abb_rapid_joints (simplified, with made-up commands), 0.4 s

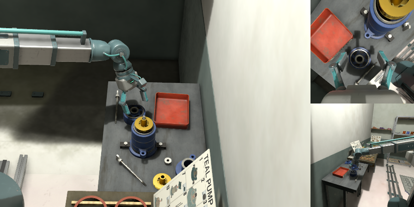R joints -17 76 97 97 -24 -66 -110, 727 114 55, 30 -30 -91, -71 -70 0, 81. Torso joints 706. Base. Camera 745 -977 1252, 3 68 -73, 100 0 4
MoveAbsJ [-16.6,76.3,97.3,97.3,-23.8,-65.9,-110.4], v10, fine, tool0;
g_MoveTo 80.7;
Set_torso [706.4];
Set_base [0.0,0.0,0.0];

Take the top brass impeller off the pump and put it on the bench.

MoveAbsJ [-10.3,83.5,90.5,90.5,-21.0,-70.4,-119.6], v300, fine, tool0;
g_MoveTo 39.2;
